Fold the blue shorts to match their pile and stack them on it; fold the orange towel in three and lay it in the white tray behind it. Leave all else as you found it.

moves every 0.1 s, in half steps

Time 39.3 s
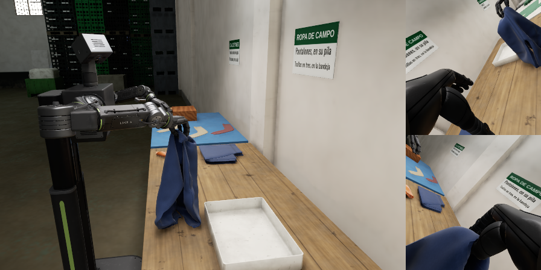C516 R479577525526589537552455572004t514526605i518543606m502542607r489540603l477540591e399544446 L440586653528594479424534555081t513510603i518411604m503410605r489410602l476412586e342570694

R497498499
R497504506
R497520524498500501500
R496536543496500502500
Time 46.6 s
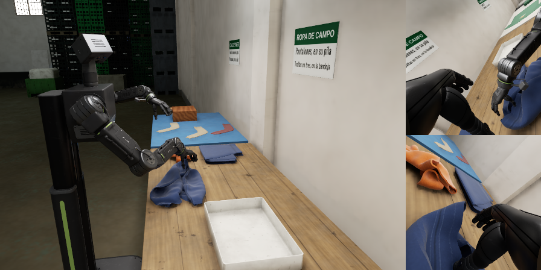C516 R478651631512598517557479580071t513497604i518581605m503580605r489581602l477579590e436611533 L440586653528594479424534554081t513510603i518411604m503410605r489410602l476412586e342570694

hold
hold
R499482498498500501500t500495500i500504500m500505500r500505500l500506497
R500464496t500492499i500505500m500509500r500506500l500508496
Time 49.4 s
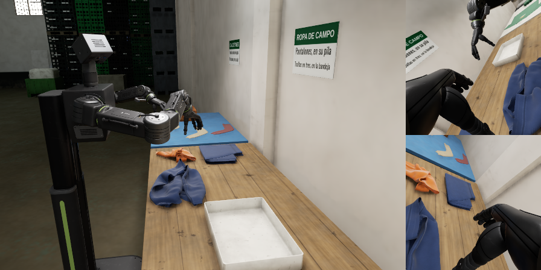C516 R486590589501600502552498585080t513490603i518589604m503589605r489590602l477588586e460562496 L440586653528594479424535554081t513510603i518411604m503410605r489410602l476412586e342570694

R511472435496498502500e484478452
R510476442496498502500e485488463
R506484460e490494476
R502492478
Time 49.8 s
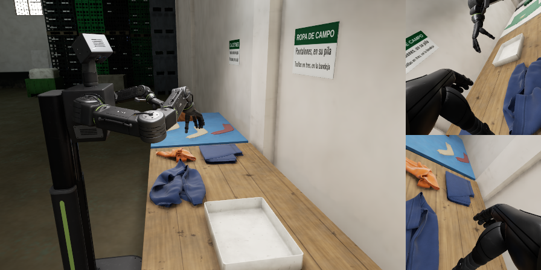C516 R488586580500600500551500586080t513490603i518589604m503589605r489590602l477588586e457560489 L440586653528594479424534554081t513510603i518411604m503410605r489410602l476412586e341569694

hold
hold
hold
R491508509500496500500t500502501i500497501m500497500r500497500l500498501
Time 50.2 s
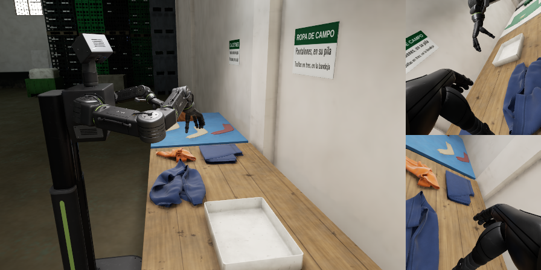C516 R488586579500600500551500586080t513490603i518589604m503589605r489590602l477588586e457559489 L440586653528594479424534554081t513510603i518411604m503410605r489410602l476412586e341570694

R484516520500492500500t500508501i500492501m500492500r500492500l500494503
R478524530500490500500t500506501i500493501m500499500r500494500l500496502
R475528534500488500500t500510502i500496501m500498500r500495500l500496502
R474532536500488500500t500499501i500500499m500498500l500502499
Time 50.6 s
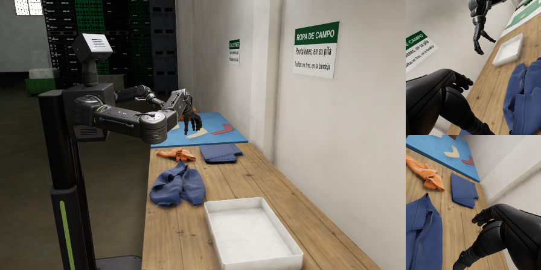C516 R485590584500600500546500589073t513498605i518582606m503586605r489583602l477582589e458561491 L440586653528594479424534554081t513510603i518411604m503410605r489410602l476412586e341570694

R472536537500486500500t500499500i500497500m500495500r500495500l500500501
R471538538502486499500t500498499m500495500
R472540540502484499500t500501500m500495500
R472544540500484500500t500502500i500499500l500497502
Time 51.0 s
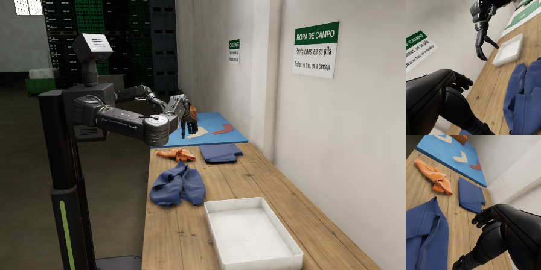C516 R480597591500600500538500593069t513497605i518579606m503579605r489579602l477581589e459565496 L440586653528594479424534554081t513510603i518411604m503410605r489410602l476412586e341570694

R471546538500484500500t500503500m500498500
R471548538500484500500
R472550537502482499500i500501500
R473552535502482499500t500510501i500494501m500496500
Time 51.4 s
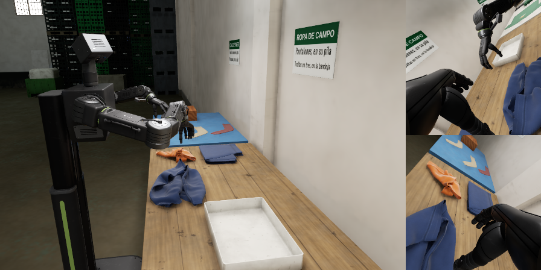C516 R476605598500600500528500596066t513500605i518579606m503578605r489578602l477580590e460570502 L440586653528594479424534554081t513510603i518411604m503410605r489410602l476412586e341570694

R477554533502482499500t500499499i500499500m500500499
R478556530500482500500t500502500i500499500m500499500
R478558527500482500500t500509500i500495500m500498500e499524528
R481558524500482500500t500498499i500502499m500501500
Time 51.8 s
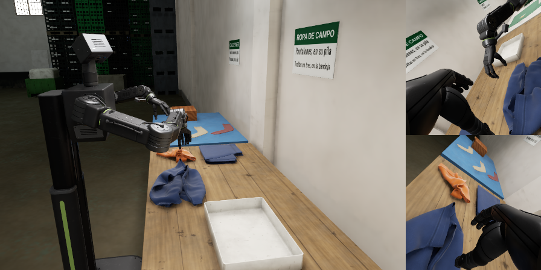C516 R472615604500600499518501598056t513506606i518574606m503576605r489578602l477580590e460575507 L440586653528594479424534554081t513510603i518411604m503410605r489410602l476412586e341570694

R482560521502482499500t500497499
R484560517502482499500
R487560514502482499500i500502500
R488560511500486500500
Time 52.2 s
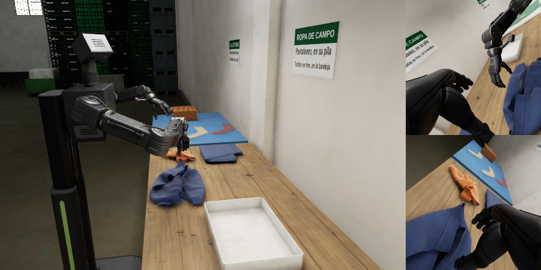C516 R470626607500600500507500600064t513501604i518578605m503578605r489578602l477580590e459580510 L440586653528594479424534554081t513510603i518411604m503410605r489410602l476412586e342570694

R490558507500490500500
R491560505
R493560504500496500500
R493560504
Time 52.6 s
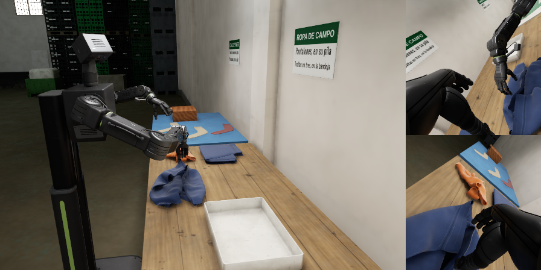C516 R469636609500600499503501600064t513501604i518578605m503578605r489578602l477580590e457585512 L440586653528594479424534554081t513510603i518411604m503410605r489410602l476412586e342570694

R495558503502498499500
R495556503502498499500
R494556501
R496552500
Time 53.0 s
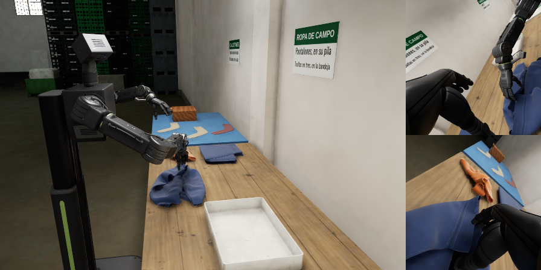C516 R468646609500600500502500600064t513501604i518578605m503578605r489578602l477580590e455589514 L440586653528594479424534554081t513510603i518411604m503410605r489410602l476412586e342570694

R496550500500498500500e493516513
R497546499
R497542499
R499528498
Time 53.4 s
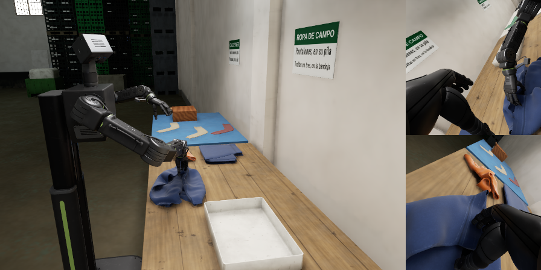C516 R468654610500600500501500600064t513501604i518578605m503578605r489578602l477580590e453592516 L440586653528594479424534554081t513510603i518411604m503410605r489410602l476412586e342570694

hold
hold
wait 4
R502504499
R504508500
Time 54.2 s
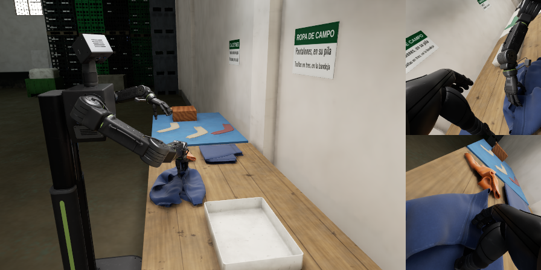C516 R468656610500600500501500600064t513501604i518578605m503578605r489578602l477580590e453593517 L440586653528594479424534554081t513510603i518411604m503410605r489410602l476412586e342570694

R504508500
hold
hold
R499500498
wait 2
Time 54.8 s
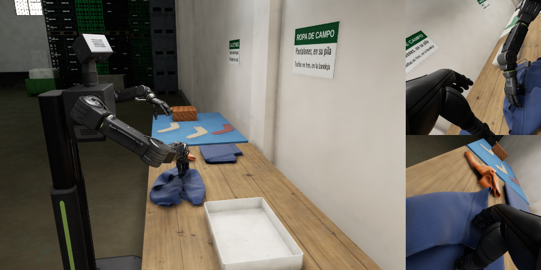C516 R469657610500600500501500600064t513501604i518578605m503578605r489578602l477580590e453594517 L440586653528594479424534554081t513510603i518411604m503410605r489410602l476412586e342570694

Rt500505500i500495500m500495500r500495500l500491502
Rt500506500l500490502
Ri500495500m500495500r500495500
Rt500505500i500495500m500495500r500495500l500495500
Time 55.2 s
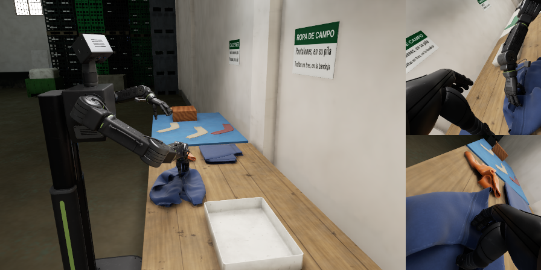C516 R469657610500600500501500600054t513506604i518574605m503573605r490573602l477570592e453594517 L440586653528594479424534554081t513510603i518411604m503410605r489410602l476412586e342570694

Rt500505500i500495500m500495500r500495500l500495500
Rt500505500i500495500m500495500r500495500
Rt500505500i500495500m500495500r500495500l500495500
Rt500504500i500495500m500495500r500495500l500495500
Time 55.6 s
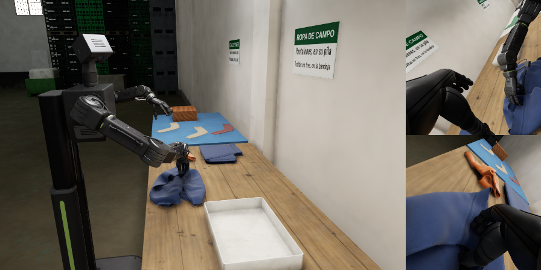C516 R469657610500600500501500600043t513512604i518568605m503567605r490567602l477564592e453594517 L440586653528594479424534554081t513510603i518411604m503410605r489410602l476412586e342570694

Rt500504500i500495500m500495500r500495500l500495500
Rt500504500i500495500m500495500r500495500l500495500
Rt500504500i500495500m500496500r500495500l500495500
Rt500504500i500495500m500495500r500495500l500495500
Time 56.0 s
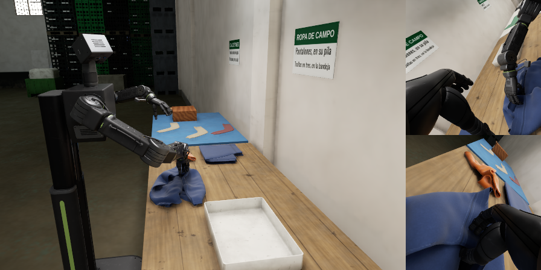C516 R469657610500600500501500600033t513516604i518562605m503561605r490561602l477558592e453594517 L440586653528594479424534554081t513510603i518411604m503410605r489410602l476412586e342570694

Rt500504500i500495500m500496500r500495500l500495500
Rt500504500i500495500m500496500r500495500l500495500
Rt500504500i500495500m500495500r500495500l500495500
Rt500504500i500495500r500495500l500495500
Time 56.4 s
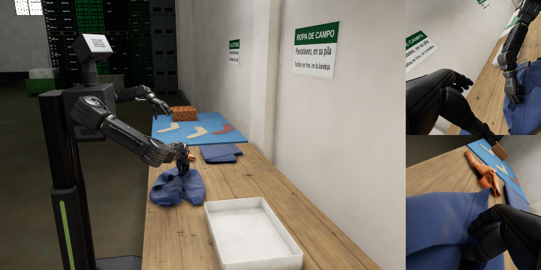C516 R469657610500600500501500600023t513520604i518556605m503556605r490555602l476552592e453594517 L440586653528594479424534554081t513510603i518411604m503410605r489410602l476412586e342570694

Rt500504500i500495500m500495500r500495500l500495500
Rt500505500i500494500m500495500r500495500l500494500
Rt500505500i500494500m500495500r500495500l501494500
Rt500505500i500494500m500495500r500495500l501494500
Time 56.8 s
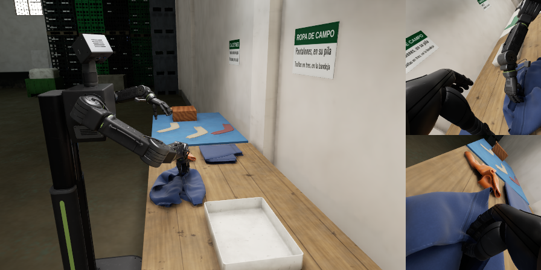C516 R469657610500600500501500600012t513525605i518550606m503551605r490549602l477545592e453594517 L440586653528594479424534554081t513510603i518411604m503410605r489410602l476412586e342570694

Rt500505500i500494500m500495500r500495500l501494500
Rt500505500i500494500m500495500r500495500
Rt500505500i500493499m500495500r500495500
Rt500506500i500493499m500495500r500494500
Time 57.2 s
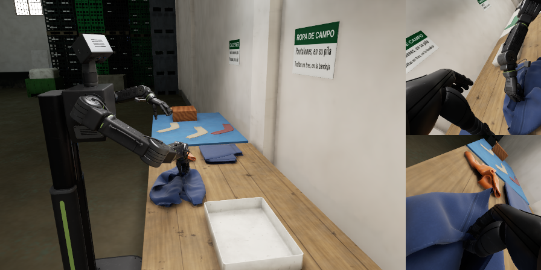C516 R469657610500600500501500600003t513529605i518544606m503545606r489543603l477540592e453594517 L440586653528594479424534554081t513510603i518411604m503410605r489410602l476412586e342570694

Rt500506500i500493498m500495500r500494500
Rt500508499m500494499
Rt500507498m500497499
Rt501521492i498489495m500494497
Rt503532485i497482492m501491495
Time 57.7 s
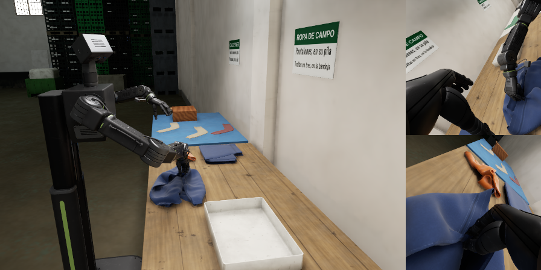C516 R469657610500600500501500600000t513530606i518543606m503542606r489538603l477540592e453594517 L440586653528594479424534554081t513510603i518411604m503410605r489410602l476412586e342570694

Rt504538480i496479489m501490494
hold
hold
R496486497502500499500
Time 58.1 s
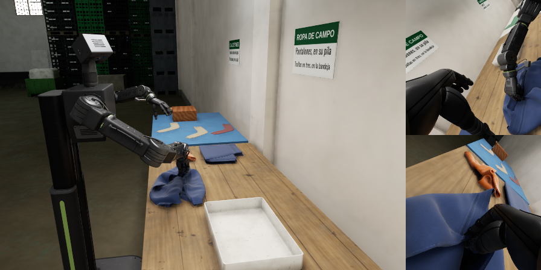C516 R469657610500600500501500600000t512532605i519542606m504542606r489538603l477540592e453594517 L440586653528594479424534554081t513510603i518411604m503410605r489410602l476412586e342570694

R496472497504500498500
R495460496504500500500
R493456495504500500500
R490452494507500501500
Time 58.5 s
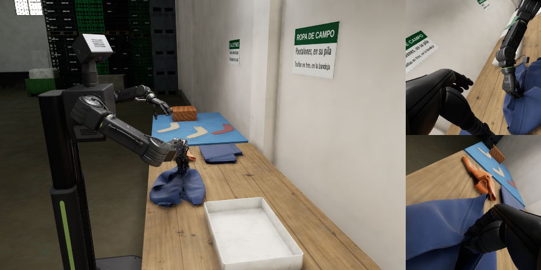C516 R468651610500600502501498600000t512532605i519542606m504542606r489538603l477540592e453592515 L440586653528594479424535554081t513510603i518411604m503410605r489410602l476412586e342570694

R486452496
R484450495507500501500
R482448496507500501500
R481448494509500500500
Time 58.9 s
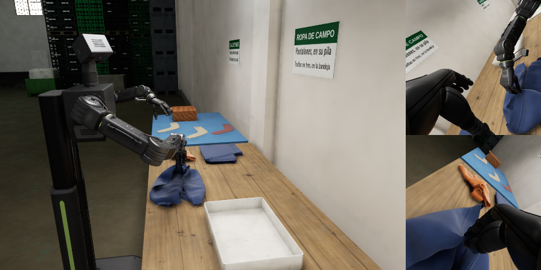C516 R466642609500600507501493600000t512532605i519542606m504542606r489538603l477540592e454590511 L440586653528594479424535554081t513510603i518411604m503410605r489410602l476412586e342570694

R478452493509500500500
R475454491512502501500
R472454490513504500500
R467456488516504500500
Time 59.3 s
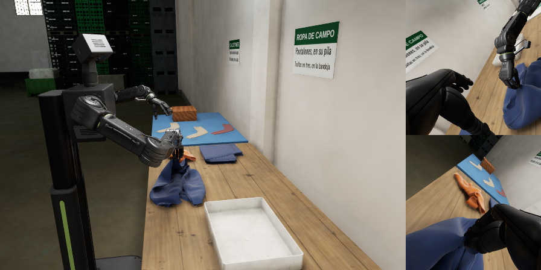C516 R462634608501599513503487599000t512532605i519542606m504542606r489538603l477540592e454589507 L440586653528594479424535554081t513510603i518411604m503410605r489410602l476412586e342570694

R462458488518504500500
R458460489516506500500e487504466
R455462488515506499500
R455464488515506499500
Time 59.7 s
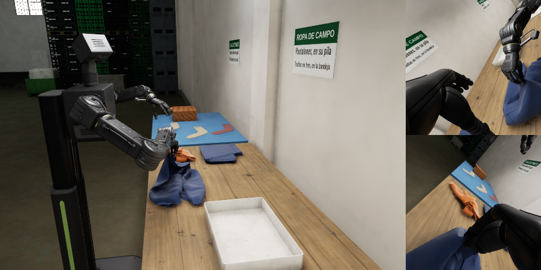C516 R455627607502597523506477597000t512533605i519542606m504542606r489538603l477540592e451590501 L440586653528594479424535554081t513510603i518411604m503410605r489410602l476412586e342570694

R454468486515504499500
R454472486513504500500
R454476486512502501500
R458478489512502501500
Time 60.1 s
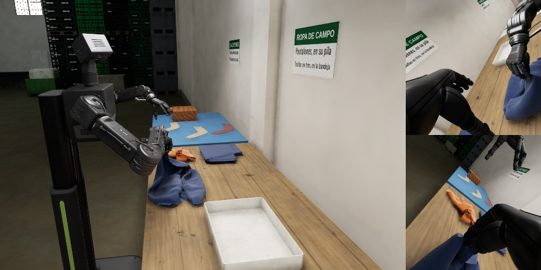C516 R448623605503595530508470595000t512533605i519542606m504542606r489538603l477540592e448593496 L440586653528594479424535554081t513510603i518411604m503410605r489410602l476412586e342570694

R460482489512502501500
R473488492
R486494494
hold
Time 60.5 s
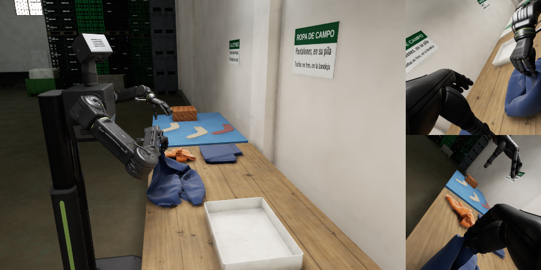C516 R443621604503594534509466594000t512533605i519542606m504542606r489538603l477540592e445595494 L440586653528594479424535554081t513510603i518411604m503410605r489410602l476412586e342569694

hold
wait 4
R498496496
R502486495502502499500
R506472490
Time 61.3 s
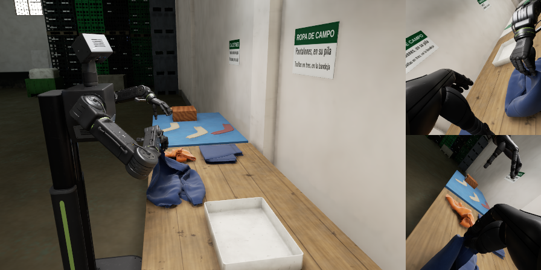C516 R444620604503594534509466594000t512533605i519542606m504542606r489538603l477540592e445595493 L440586653528594479424534554081t513510603i518411604m503410605r489410602l476412586e342569694

R511460487504504500500
R513454486504504500500
R515450485504504500500
R514448484504504500500
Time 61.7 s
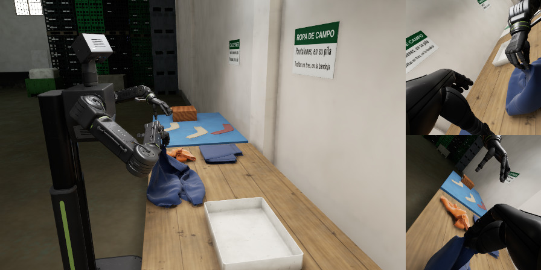C516 R446613602504593536511464592000t512533605i519542606m504542606r489538603l477540592e446592491 L440586653528594479424534554081t513510603i518411604m503410605r489410602l476412586e342569694

R516444483506504499500
R516442483506506499500
R517440482506506499500
R518438483506506499500
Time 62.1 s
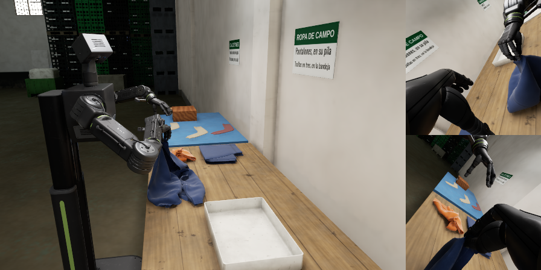C516 R449603600506592539514461591000t512533605i519542606m504542606r489538603l477540592e447588489 L440586653528594479424535554081t513510603i518411604m503410605r489410602l476412586e342570694

R519436481506504499500
R519432481506504499500
R519432481506506499500
R520430482506506499500
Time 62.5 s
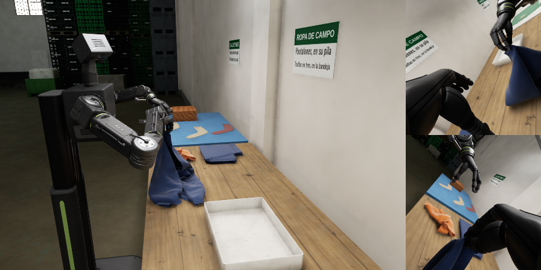C516 R453592597508590542516457589000t512533605i519542606m504542606r489538603l477540592e449582486 L440586653528594479424534554081t513510603i518411604m503410605r489410602l476412586e342570694

R522428482506506499500
R522428482508506498500e508456482
R521428480508506498500e506458481
R523426479510506497500
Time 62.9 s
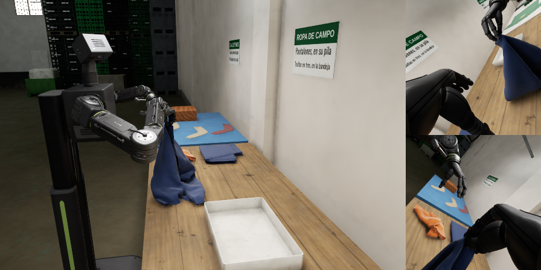C516 R457580595510589545519454587000t511533605i519542606m504543606r489538603l477540592e450575483 L440586653528594479424535554081t513510603i518411604m503410605r489410602l476412586e342570694

R521426480510504497500
R524426481510504497500
R522426482510504497500
R522424482512506496500
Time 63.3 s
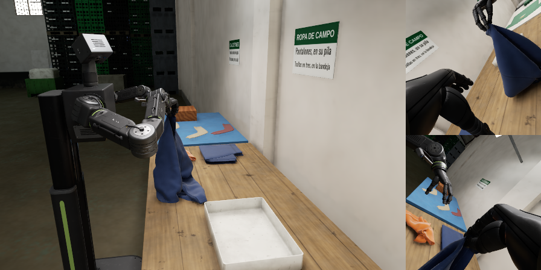C516 R461568592513586550520449583000t511533605i519542606m504543606r489538603l477540592e451569481 L440586653528594479424534554081t513510603i518411604m503410605r489410602l476412586e342570694

R522426482512506496500
R522426482512506496500
R519428481510504497500
R520428482510504497500
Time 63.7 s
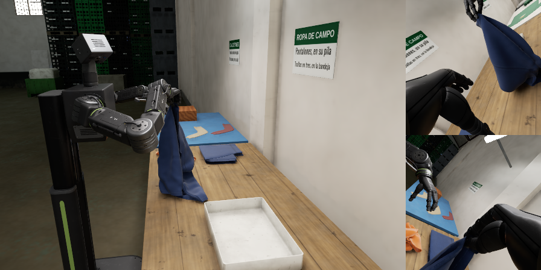C516 R466555589516582554522443579000t511533605i519542605m504543606r489538603l477540592e451565479 L440586653528594479424534554081t513510603i518411604m503410605r489410602l476412586e342570694

R520430482510504497500
R520430482512506498500
R520432482512506496500
R518434483510506497500
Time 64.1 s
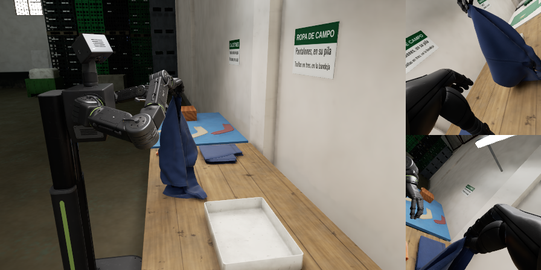C516 R470543587519579559523438575000t511533605i519542605m504543606r489538603l477540592e451561478 L440586653528594479424534554081t513510603i518411604m503410605r489410602l476412586e342570694

R518436483510504497500
R517438484510504497500t506534481
R518442486510504497500
R516444487508504498500
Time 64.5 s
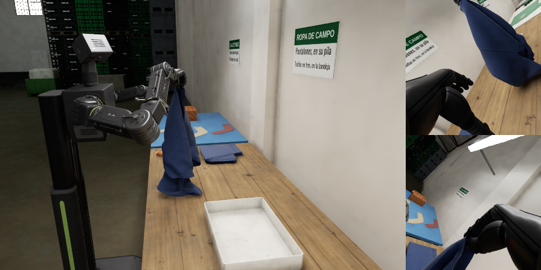C516 R473533584522575563524434571000t511533605i519542605m504543606r489538603l477540592e452557479 L440586653528594479424534554081t513510603i518411604m503410605r489410602l476412586e342570694

R514448488508504498500e502480499
R514448488508504498500
R512452489507504496500
R510456490
